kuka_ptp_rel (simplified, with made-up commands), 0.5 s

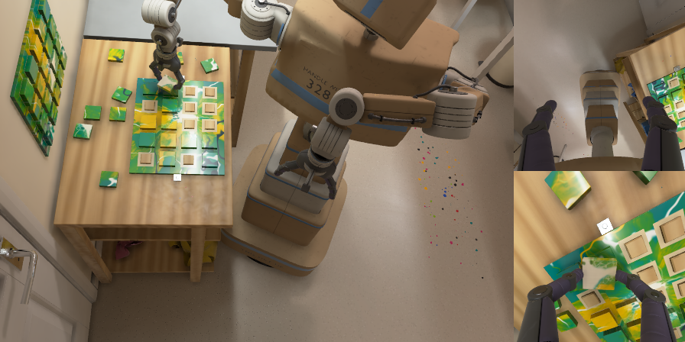R joints 87 123 -111 128 -69 -14 8, 75 -535 57, 0 -1 -100, 10 100 -1, 45, tips 0 -31 146, 0 30 146. L joints 131 -12 -108 80 -70 43 -86, 346 -3 295, 0 0 -100, 0 -100 0, 126, tips 0 75 146, 0 -74 147. Torso joints 525. Base. Camera 892 -63 1328, -45 -6 -89, -38 92 14

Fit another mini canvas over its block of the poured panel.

R: PTP_REL {A1 1.46, A2 -26.14, A3 -4.45, A4 12.97, A5 -2.49, A6 -8.31, A7 83.45}
R: GRIP(29.7)
L: PTP_REL {A1 -0.10, A2 0.08, A3 0.15, A4 0.27, A5 0.00, A6 -0.24, A7 0.22}
SET_torso({t1 0.9})
